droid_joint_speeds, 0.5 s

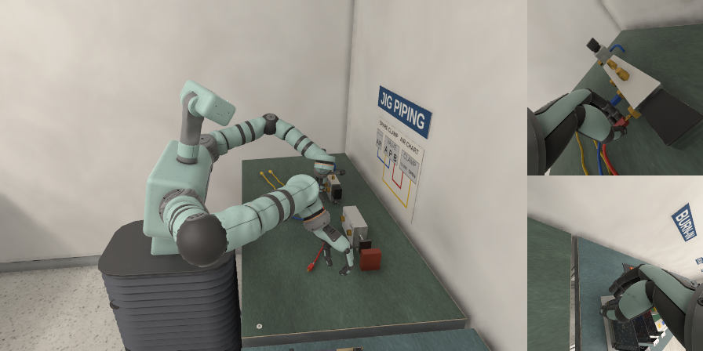R joints 132 99 -109 126 -140 103 -115, 491 -364 214, -1 0 -100, 71 -70 0, 25, tips 13 20 105, 17 58 105, 3 58 105. L joints 106 56 -106 84 -136 113 -75, 594 306 55, -1 0 -100, 3 -100 0, 9, tips 11 -29 104, 18 -49 106, 3 -51 105. Torso joints 142. Base. Camera 308 -986 781, 2 90 -44, 100 -5 -5

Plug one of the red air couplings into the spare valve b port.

[0.00, 0.00, 0.00, 0.00, 0.00, 0.00, 0.00, 0.70, 0.000, 0.000, 0.000, 0.000, 0.000, 0.000, 0.000, 0.000, 0.000, 0.00, -0.03, 0.00, -0.06, 0.01, -0.01, -0.03, 1.00, 0.000, 0.000, 0.000, 0.000, 0.000, 0.000, 0.000, 0.000, 0.000, 0.000, 0.000, 0.000, 0.000]
